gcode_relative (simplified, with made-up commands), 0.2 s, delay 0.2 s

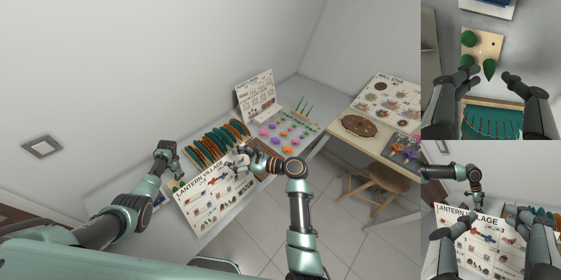R 507 -30 342, 35 85 -39, 92 -38 0, 50, tips 0 -34 146, 12 33 146, -12 33 147. L 540 258 82, 0 0 -100, 57 82 0, 36, tips 0 27 146, 12 -26 146, -12 -26 147. Base. Camera 130 10 895, 64 8 -77, 13 -99 0

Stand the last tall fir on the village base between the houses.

T1 G91 G1 X0.0 Y0.0 Z0.0 A0.0 B0.0 C0.0 S49.7
T2 G91 G1 X-0.1 Y0.1 Z-2.6 A0.0 B0.0 C0.0 S36.3
